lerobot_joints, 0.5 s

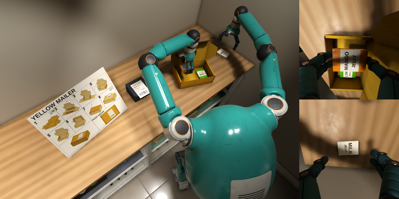R joints 121 55 -68 39 87 -103 -21, 683 -335 104, -1 0 -100, 85 53 -1, 104, tips 0 -61 146, 12 60 147, -12 60 147. L joints 141 48 -90 88 -67 87 69, 524 28 120, 0 0 -100, 100 1 0, 72, tips 0 47 145, 12 -42 145, -12 -42 144. Torso joints 326. Base. Camera -183 418 976, 52 -11 -85, -22 -98 0
{"right_j1.pos": 120.9, "right_j2.pos": 55.3, "right_j3.pos": -68.0, "right_j4.pos": 38.6, "right_j5.pos": 87.4, "right_j6.pos": -102.6, "right_j7.pos": -21.0, "right_grip.pos": 82, "right_thumb_x.pos": 0.0, "right_thumb_y.pos": -61.0, "right_thumb_z.pos": 145.7, "right_index_x.pos": 11.5, "right_index_y.pos": 59.8, "right_index_z.pos": 146.8, "right_middle_x.pos": -11.5, "right_middle_y.pos": 59.7, "right_middle_z.pos": 146.5, "left_j1.pos": 140.5, "left_j2.pos": 47.5, "left_j3.pos": -89.8, "left_j4.pos": 88.0, "left_j5.pos": -67.0, "left_j6.pos": 86.9, "left_j7.pos": 69.3, "left_grip.pos": 57, "left_thumb_x.pos": 0.0, "left_thumb_y.pos": 47.0, "left_thumb_z.pos": 145.0, "left_index_x.pos": 11.5, "left_index_y.pos": -42.0, "left_index_z.pos": 144.6, "left_middle_x.pos": -11.5, "left_middle_y.pos": -41.6, "left_middle_z.pos": 143.6, "t1.pos": 326.5, "forward.pos": 0.0, "left.pos": 0.0, "turn_left.pos": 0.0}

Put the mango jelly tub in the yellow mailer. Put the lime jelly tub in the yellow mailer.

{"right_j1.pos": 114.7, "right_j2.pos": 58.2, "right_j3.pos": -70.3, "right_j4.pos": 46.8, "right_j5.pos": 90.3, "right_j6.pos": -95.8, "right_j7.pos": -16.6, "right_grip.pos": 76, "right_thumb_x.pos": 0.0, "right_thumb_y.pos": -54.5, "right_thumb_z.pos": 146.2, "right_index_x.pos": 11.5, "right_index_y.pos": 55.8, "right_index_z.pos": 147.3, "right_middle_x.pos": -11.5, "right_middle_y.pos": 54.9, "right_middle_z.pos": 147.0, "left_j1.pos": 134.9, "left_j2.pos": 47.4, "left_j3.pos": -92.1, "left_j4.pos": 91.8, "left_j5.pos": -72.1, "left_j6.pos": 80.7, "left_j7.pos": 71.2, "left_grip.pos": 45, "left_thumb_x.pos": 0.0, "left_thumb_y.pos": 39.2, "left_thumb_z.pos": 145.4, "left_index_x.pos": 11.5, "left_index_y.pos": -36.5, "left_index_z.pos": 144.4, "left_middle_x.pos": -11.5, "left_middle_y.pos": -33.7, "left_middle_z.pos": 142.3, "t1.pos": 325.5, "forward.pos": -0.1, "left.pos": 0.1, "turn_left.pos": 0.0}
